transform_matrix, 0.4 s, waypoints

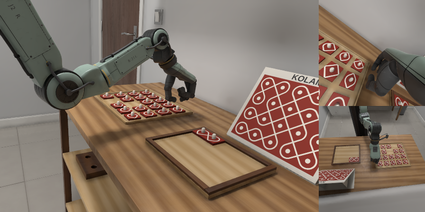R 698 -21 61, -1 -1 -100, 96 -27 0, 5, tips 22 38 129, 24 74 131, 8 52 89, -13 49 80. Base. Camera 13 -619 340, 66 68 -31, 73 -68 7
matrix: 0.272 0.962 -0.006 0.698 0.962 -0.272 -0.011 -0.021 -0.012 -0.002 -1.000 0.061; gripper: 0.005; thumb: 0.022 0.038 0.129; index: 0.024 0.074 0.131; middle: 0.008 0.052 0.089; ring: -0.013 0.049 0.080
base: 0.000 0.000 0.000

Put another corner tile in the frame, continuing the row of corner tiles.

matrix: -0.039 0.999 0.001 0.746 0.999 0.039 0.000 0.122 0.000 0.001 -1.000 0.062; gripper: 0.006; thumb: 0.022 0.039 0.129; middle: 0.008 0.052 0.088; ring: -0.014 0.049 0.079
